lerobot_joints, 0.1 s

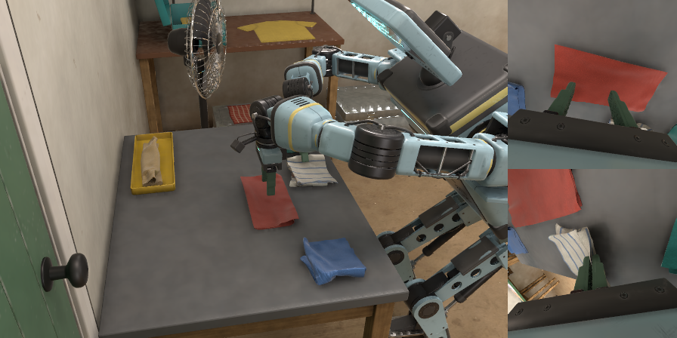R joints 116 62 -81 124 -78 65 -121, 438 -163 797, -1 53 -85, 0 -85 -53, 3. L joints 139 8 -101 72 104 -86 63, 585 14 839, 1 1 -100, 0 -100 -1, 58. Torso joints 256. Base. Camera 789 1066 1554, -13 -84 -53, -99 17 -2
{"right_j1.pos": 115.6, "right_j2.pos": 61.6, "right_j3.pos": -81.0, "right_j4.pos": 124.4, "right_j5.pos": -78.0, "right_j6.pos": 65.0, "right_j7.pos": -121.0, "right_grip.pos": 3, "left_j1.pos": 139.4, "left_j2.pos": 8.1, "left_j3.pos": -100.8, "left_j4.pos": 72.4, "left_j5.pos": 104.4, "left_j6.pos": -86.1, "left_j7.pos": 62.6, "left_grip.pos": 53, "t1.pos": 255.5, "forward.pos": 0.0, "left.pos": 0.0, "turn_left.pos": 0.0}

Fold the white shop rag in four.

{"right_j1.pos": 112.2, "right_j2.pos": 65.4, "right_j3.pos": -80.1, "right_j4.pos": 123.6, "right_j5.pos": -75.0, "right_j6.pos": 61.5, "right_j7.pos": -127.8, "right_grip.pos": 4, "left_j1.pos": 138.5, "left_j2.pos": 5.0, "left_j3.pos": -100.5, "left_j4.pos": 69.4, "left_j5.pos": 104.0, "left_j6.pos": -86.0, "left_j7.pos": 62.8, "left_grip.pos": 53, "t1.pos": 255.5, "forward.pos": 0.0, "left.pos": -0.1, "turn_left.pos": 0.0}
